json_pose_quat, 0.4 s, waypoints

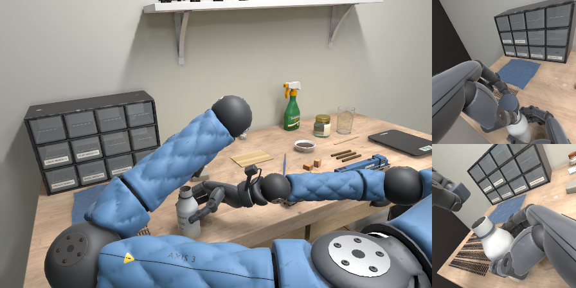R 501 381 68, -25 91 -34, 96 27 0, 46, tips 17 12 123, 26 74 125, 6 74 124, -15 74 121. L 488 378 185, 39 -7 -92, -46 -88 -13, 17, tips 18 -21 123, 25 -64 125, 6 -45 64, -14 -43 57. Camera -109 451 498, 89 -22 -39, -26 -96 -5
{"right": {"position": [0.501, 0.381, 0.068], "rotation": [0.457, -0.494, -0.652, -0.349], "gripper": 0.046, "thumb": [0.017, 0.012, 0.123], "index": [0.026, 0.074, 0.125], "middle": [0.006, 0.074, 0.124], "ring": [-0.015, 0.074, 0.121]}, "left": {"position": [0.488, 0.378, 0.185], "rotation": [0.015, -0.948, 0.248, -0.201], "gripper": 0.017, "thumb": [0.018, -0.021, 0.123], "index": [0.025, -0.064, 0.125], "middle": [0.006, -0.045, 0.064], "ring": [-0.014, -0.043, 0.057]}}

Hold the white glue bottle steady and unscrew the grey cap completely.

{"right": {"position": [0.502, 0.381, 0.063], "rotation": [0.455, -0.496, -0.652, -0.348], "gripper": 0.031, "thumb": [0.018, 0.050, 0.114], "index": [0.025, 0.053, 0.119], "middle": [0.006, 0.062, 0.121], "ring": [-0.015, 0.069, 0.120]}, "left": {"position": [0.488, 0.380, 0.176], "rotation": [0.014, -0.948, 0.248, -0.200], "gripper": 0.002, "thumb": [0.026, -0.061, 0.107], "index": [0.022, -0.025, 0.102], "ring": [-0.013, -0.043, 0.057]}}
